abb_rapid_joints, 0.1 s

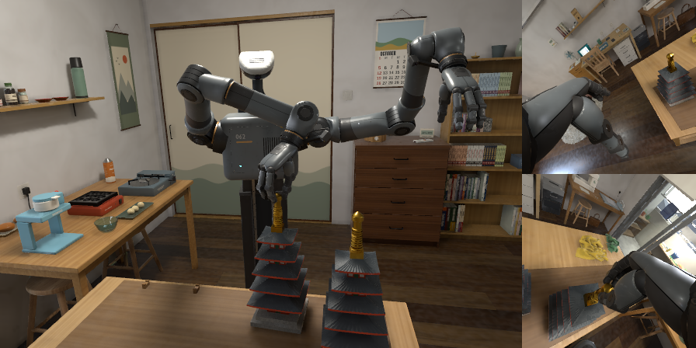R joints 128 26 -102 95 105 -94 139, 532 57 373, 1 0 -100, 57 -82 1, 18, tips 21 31 123, 25 65 124, 6 66 124, -14 43 57. L joints 27 93 17 95 90 -96 12, 498 504 545, 0 -1 -100, -100 0 0, 96, tips 17 13 122, 29 -106 123, 6 -107 125, -18 -107 121. Torso joints 693. Base. Camera 1400 44 681, -96 -3 -28, -2 100 -4
T_ROB_R: MoveAbsJ [128.4,26.0,-101.5,95.0,104.8,-94.0,139.5], vmax, fine, tool0;
T_ROB_R: g_MoveTo 18.4;
T_ROB_R: Set_thumb [21.0,30.8,122.7];
T_ROB_R: Set_index [25.2,65.4,124.3];
T_ROB_R: Set_middle [5.6,66.0,124.3];
T_ROB_R: Set_ring [-13.6,43.1,56.6];
T_ROB_L: MoveAbsJ [27.3,92.6,16.7,94.5,90.1,-96.1,12.5], vmax, fine, tool0;
T_ROB_L: g_MoveTo 96.0;
T_ROB_L: Set_thumb [16.9,12.6,122.0];
T_ROB_L: Set_index [29.1,-106.0,123.5];
T_ROB_L: Set_middle [5.6,-106.9,124.6];
T_ROB_L: Set_ring [-18.0,-107.0,121.0];
Set_torso [693.2];
Set_base [0.0,0.0,0.0];

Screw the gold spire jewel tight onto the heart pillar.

T_ROB_R: MoveAbsJ [128.2,28.0,-101.2,97.9,102.6,-91.8,136.3], vmax, fine, tool0;
T_ROB_R: g_MoveTo 20.7;
T_ROB_R: Set_thumb [18.3,28.9,122.7];
T_ROB_R: Set_index [25.1,64.6,123.0];
T_ROB_R: Set_middle [5.6,67.9,124.3];
T_ROB_R: Set_ring [-13.4,42.7,56.6];
T_ROB_L: MoveAbsJ [27.2,92.6,16.9,94.7,90.1,-96.1,12.6], vmax, fine, tool0;
